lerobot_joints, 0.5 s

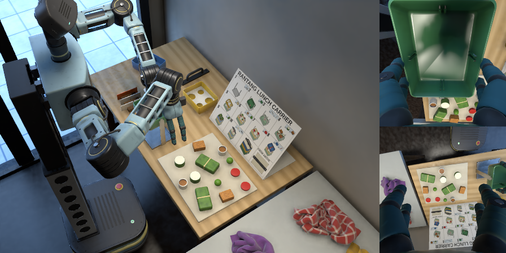R joints 15 110 7 129 -61 95 128, 327 -327 1235, 0 0 -100, 0 100 0, 112, tips 19 -66 131, 19 66 131, -19 66 131, -19 -66 131. L joints 94 9 -112 102 -91 68 102, 361 -31 990, 0 1 -100, 99 16 0, 112, tips 19 65 130, 19 -68 130, -19 -68 130, -19 66 130. Torso joints 830. Base. Camera 28 -1145 2312, 26 57 -78, 91 -41 0
{"right_j1.pos": 15.2, "right_j2.pos": 109.7, "right_j3.pos": 6.7, "right_j4.pos": 128.7, "right_j5.pos": -61.0, "right_j6.pos": 94.7, "right_j7.pos": 128.4, "right_grip.pos": 100, "right_thumb_x.pos": 18.6, "right_thumb_y.pos": -65.8, "right_thumb_z.pos": 131.2, "right_index_x.pos": 18.6, "right_index_y.pos": 65.7, "right_index_z.pos": 131.2, "right_middle_x.pos": -18.6, "right_middle_y.pos": 65.7, "right_middle_z.pos": 131.2, "right_ring_x.pos": -18.6, "right_ring_y.pos": -65.7, "right_ring_z.pos": 131.2, "left_j1.pos": 93.6, "left_j2.pos": 8.8, "left_j3.pos": -112.2, "left_j4.pos": 102.1, "left_j5.pos": -90.9, "left_j6.pos": 68.4, "left_j7.pos": 102.0, "left_grip.pos": 100, "left_thumb_x.pos": 18.6, "left_thumb_y.pos": 65.3, "left_thumb_z.pos": 130.4, "left_index_x.pos": 18.6, "left_index_y.pos": -67.6, "left_index_z.pos": 129.7, "left_middle_x.pos": -18.6, "left_middle_y.pos": -67.6, "left_middle_z.pos": 129.7, "left_ring_x.pos": -18.6, "left_ring_y.pos": 65.5, "left_ring_z.pos": 130.3, "t1.pos": 830.2, "forward.pos": 0.0, "left.pos": 0.0, "turn_left.pos": 0.0}

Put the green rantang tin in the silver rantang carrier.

{"right_j1.pos": 15.2, "right_j2.pos": 109.7, "right_j3.pos": 6.7, "right_j4.pos": 128.7, "right_j5.pos": -61.0, "right_j6.pos": 94.8, "right_j7.pos": 128.5, "right_grip.pos": 100, "right_thumb_x.pos": 18.6, "right_thumb_y.pos": -65.8, "right_thumb_z.pos": 131.2, "right_index_x.pos": 18.6, "right_index_y.pos": 65.7, "right_index_z.pos": 131.2, "right_middle_x.pos": -18.6, "right_middle_y.pos": 65.7, "right_middle_z.pos": 131.2, "right_ring_x.pos": -18.6, "right_ring_y.pos": -65.7, "right_ring_z.pos": 131.2, "left_j1.pos": 84.3, "left_j2.pos": 4.9, "left_j3.pos": -119.2, "left_j4.pos": 94.0, "left_j5.pos": -99.4, "left_j6.pos": 61.2, "left_j7.pos": 102.4, "left_grip.pos": 91, "left_thumb_x.pos": 18.6, "left_thumb_y.pos": 49.9, "left_thumb_z.pos": 134.5, "left_index_x.pos": 18.6, "left_index_y.pos": -42.1, "left_index_z.pos": 135.7, "left_middle_x.pos": -18.6, "left_middle_y.pos": -42.1, "left_middle_z.pos": 135.7, "left_ring_x.pos": -18.6, "left_ring_y.pos": 42.8, "left_ring_z.pos": 135.3, "t1.pos": 830.3, "forward.pos": 0.2, "left.pos": 0.0, "turn_left.pos": 0.0}
